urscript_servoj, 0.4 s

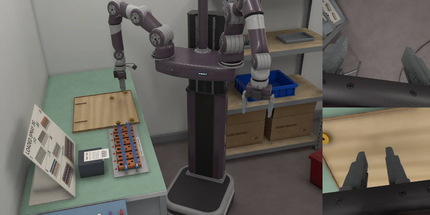R joints 99 52 15 113 -41 -1 -8, 11 -500 107, 1 1 -100, 78 63 1, 33. L joints 32 17 27 100 0 36 -32, 374 383 293, 0 0 -100, 0 100 0, 94. Torso joints 853. Base. Camera 1686 585 1031, -79 -39 -48, -42 91 -5
servoj([1.7352, 0.9128, 0.2694, 1.9771, -0.7126, -0.0145, -0.1346]) # right
rq_move(166) # right
servoj([0.5559, 0.3047, 0.4765, 1.7381, 0.0010, 0.6245, -0.5568]) # left
rq_move(0) # left
set_torso([0.853])
set_base([0.000, 0.000, 0.0000])

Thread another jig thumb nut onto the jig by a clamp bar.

servoj([1.9384, 1.0075, 0.2155, 1.7261, -0.0004, 0.2011, -1.8007]) # right
servoj([0.5547, 0.3338, 0.4131, 1.7834, -0.0010, 0.6117, -0.5539]) # left
set_torso([0.852])
set_base([0.000, 0.000, 0.0002])
